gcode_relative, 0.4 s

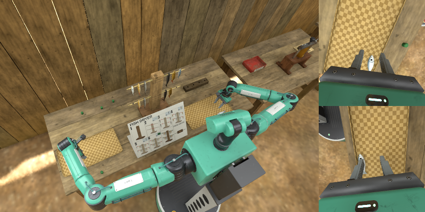R 412 -390 109, 0 23 -97, 99 10 2, 44. L 475 670 106, 0 -23 -97, -98 -19 5, 44. Base. Camera -146 547 1481, 45 -31 -84, -46 -88 8

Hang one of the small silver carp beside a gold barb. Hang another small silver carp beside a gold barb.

T1 G91 G1 X-38.4 Y-27.3 Z-38.8 A-11.4 B0.0 C1.0 S43.6
T2 G91 G1 X-26.7 Y54.2 Z-37.4 A10.8 B0.0 C1.5 S43.5
